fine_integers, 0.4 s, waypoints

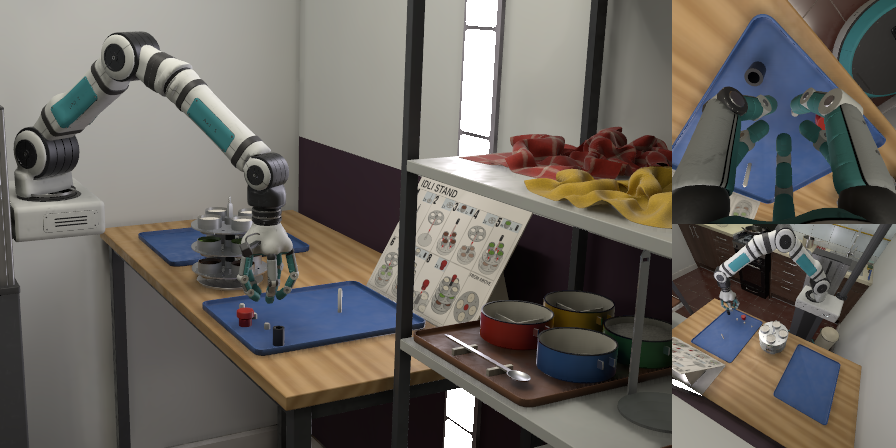R 387 -528 101, 1 1 -100, 20 98 1, 35, tips 0 -25 146, 24 -8 146, 15 21 146, -15 21 146, -24 -8 146. Base. Camera -348 -2233 707, 45 86 -24, 89 -46 2
38740,-52773,10064,3143,31170,191,3469,0,-2510,14649,2364,-771,14613,1501,2052,14600,-1514,2052,14597,-2391,-786,14602,0,0,0

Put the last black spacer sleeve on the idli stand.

38620,-58308,7492,3230,31226,-43,3650,0,-2569,14710,2498,-814,14668,1535,2062,14637,-1605,2189,14657,-2534,-829,14662,-8,-16,0
